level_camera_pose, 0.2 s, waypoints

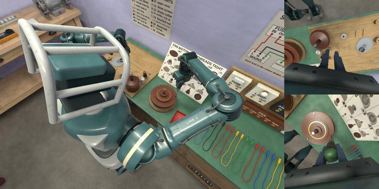R 215 687 489, 0 100 0, 92 0 40, 29. L -142 695 694, 0 100 0, -41 0 91, 17. Base. Camera 928, -3 85 52, 100 3 0
R554672372500600500592500540029 L464674423500600500459500591017 B500500500

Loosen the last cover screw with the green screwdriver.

R554672372499600500564500577000
